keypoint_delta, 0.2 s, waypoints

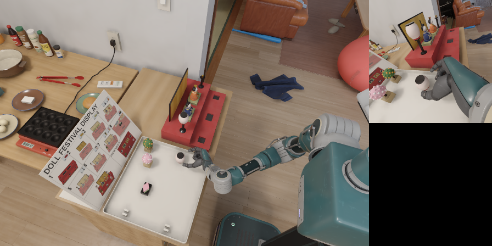R 64 944 493, -78 57 26, 32 0 95, 41, tips 15 8 125, 15 85 126, 6 43 74, -10 41 66, -21 39 59. Base. Camera 1004, 4 81 59, 100 -5 0

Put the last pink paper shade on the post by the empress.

R492505502501501500501501500t500501500i500499500m500500500r500500500l500500500 B500500500
